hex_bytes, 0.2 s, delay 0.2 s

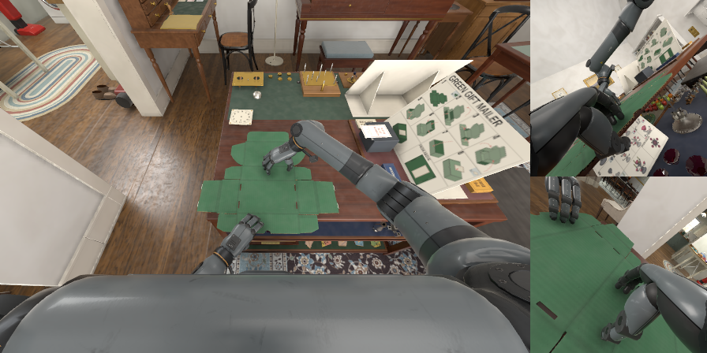R 56 650 446, -1 100 0, -99 -1 -11, 71, tips 17 2 124, 27 89 125, 6 91 124, -17 92 121. L -33 669 197, 38 75 54, -45 66 -60, 32, tips 17 -22 123, 26 -71 125, 6 -71 124, -15 -71 121. Base. Head 0 58. Camera 1469, 0 85 53, 100 0 0

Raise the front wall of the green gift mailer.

8008008008008008004948008008008008008008008008008008008007F56EC6E67FC80C809ACA800800800800800800800800800800800800800800800800800
